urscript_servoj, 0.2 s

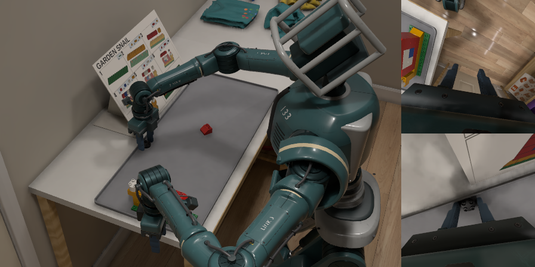R joints 79 20 -94 57 -94 77 -125, 585 -153 16, 0 0 -100, -30 -95 0, 41. L joints 95 73 -96 120 90 -88 -131, 381 315 140, 0 1 -100, -4 100 1, 46. Torso joints 356. Base. Camera 73 1073 1188, 19 -73 -65, -97 -25 -1
servoj([1.3736, 0.3462, -1.6477, 0.9880, -1.6480, 1.3501, -2.1808]) # right
rq_move(161) # right
servoj([1.6530, 1.2680, -1.6747, 2.0875, 1.5741, -1.5404, -2.2815]) # left
rq_move(149) # left
set_torso([0.356])
set_base([0.000, 0.000, 0.0000])

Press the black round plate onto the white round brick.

servoj([1.3743, 0.3390, -1.6472, 0.9746, -1.6429, 1.3590, -2.1880]) # right
rq_move(154) # right
servoj([1.6527, 1.2672, -1.6747, 2.0856, 1.5747, -1.5405, -2.2825]) # left
